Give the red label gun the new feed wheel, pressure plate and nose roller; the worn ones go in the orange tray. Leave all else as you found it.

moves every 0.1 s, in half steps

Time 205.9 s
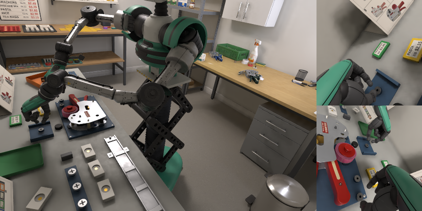C531 R393620466500600500482500402017t515524624i516569625m506544574r490540566l479539560e403543570 L395624410501600500599499512000t516460620i517446621m506456572r490460564l478461558e502586412

R500502500 L500504500r500500501l500500501
R500516502 L499522496t499515504i498486504r500500502
R500530502 L499540494
R500534502 L499542496
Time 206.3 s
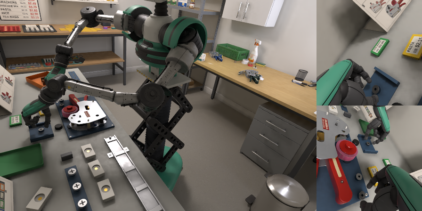C531 R392624466500600500482500402017t515524624i516569625m506544574r490540566l479539560e403544569 L395629409501600500599499512017t515476624i515431625m506456574r490460566l478461559e502587412

R500528502 L500532498
R500522502 L500516500
R500520502e499500494
L500500502
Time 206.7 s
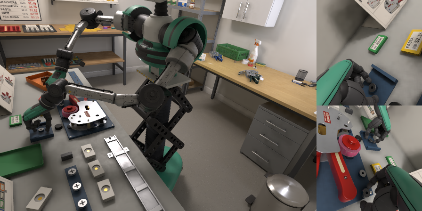C531 R392629466500600500482500402017t515524624i516569625m506544574r490540566l479539560e403546568 L395632409501600500599499512017t515476625i515431625m506456574r490460566l478461559e502588413

R500502500
hold
hold
Rt500504500i499497500 Lt500496500i500502500
R502498498502500502500t500506500i499495500 Lt500494500i500505500
